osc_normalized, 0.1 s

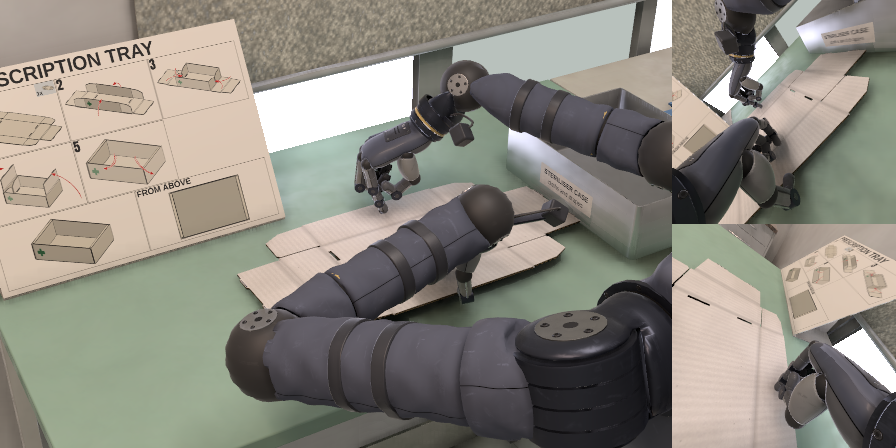R 718 -13 15, 4 8 -100, 47 88 9, 0, tips 21 44 80, 18 42 122, 6 43 75, -10 40 66, -22 39 59. L 501 16 17, 10 -3 -99, -94 33 -11, 28, tips 17 -17 107, 16 -77 107, 6 -43 74, -10 -40 66, -21 -39 60. Base. Camera -437 782 882, 72 -44 -54, -53 -84 -1

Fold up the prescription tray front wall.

[0.000, 0.000, 0.000, 0.000, 0.000, 0.000, 1.00, 0.000, 0.000, 0.000, 0.001, -0.003, -0.007, 0.000, 0.000, 0.000, 0.000, 0.000, 0.000, 0.000, 0.000, 0.000, 0.013, 0.000, 0.053, 0.000, 0.000, 0.000, 0.48, 0.000, 0.000, 0.000, 0.000, 0.000, 0.000, 0.000, 0.000, 0.000, 0.000, 0.000, 0.000, 0.000, 0.000, 0.000, 0.000, 0.000, 0.000]
